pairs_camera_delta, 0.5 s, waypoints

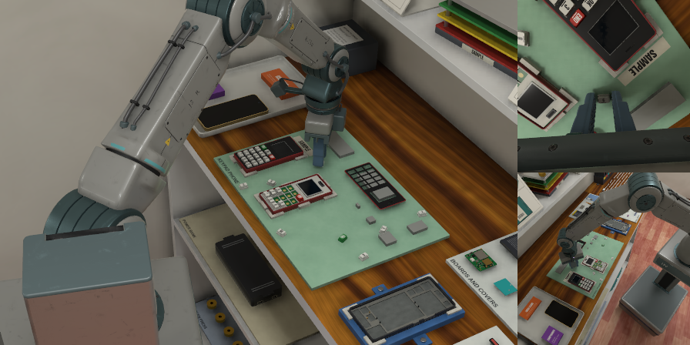R 121 -33 1714, 0 77 64, 22 -62 75, 20. Base. Camera 1094, 0 -77 -64

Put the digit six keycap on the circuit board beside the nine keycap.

position x=+0 y=+5 z=+3 grip=-9 | base forward=+0 left=+0 turn_left=+0.0
